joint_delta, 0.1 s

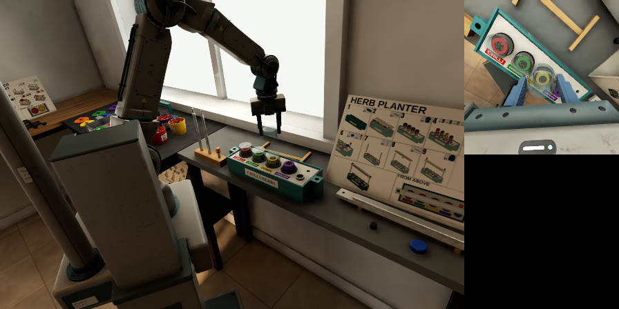R joints 59 24 -12 110 7 47 -59, 229 -436 180, 0 0 -100, -27 -96 0, 51. Torso joints 569. Base. Camera -617 -125 624, 85 -17 -50, -27 -95 -14

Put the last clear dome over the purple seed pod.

R560504491515506482427491
